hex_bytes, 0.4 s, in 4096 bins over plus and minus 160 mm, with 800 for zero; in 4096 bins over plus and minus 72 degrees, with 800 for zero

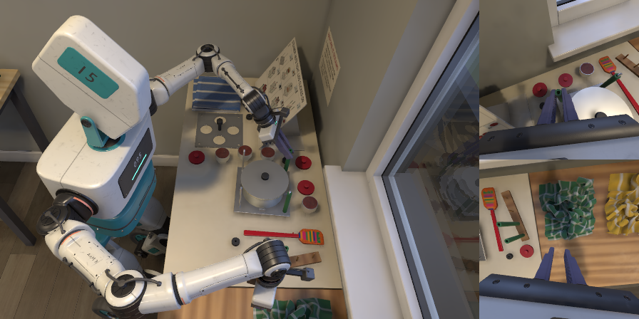R 104 980 314, 0 100 0, -25 0 -97, 26. L 228 1024 848, 55 82 -14, -25 0 -97, 14. Base. Camera 1172, 4 78 62, 100 -5 0

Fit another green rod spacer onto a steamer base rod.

800800800800800800CBD7357F891B800800800CBB800800800
